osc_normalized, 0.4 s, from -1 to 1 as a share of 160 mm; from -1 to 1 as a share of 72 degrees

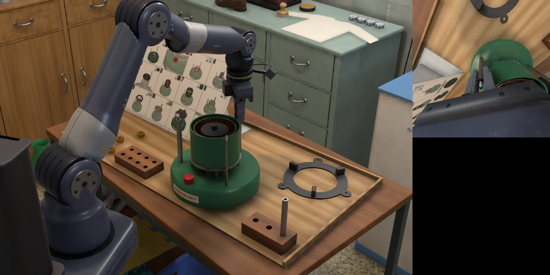R 546 -243 181, 1 -1 -100, -86 -50 0, 13. Base. Camera -803 -616 946, 81 28 -51, 32 -95 -2

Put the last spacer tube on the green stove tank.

[0.002, -0.001, 0.026, 0.000, 0.000, 0.000, 0.50, 0.000, 0.000, 0.000]
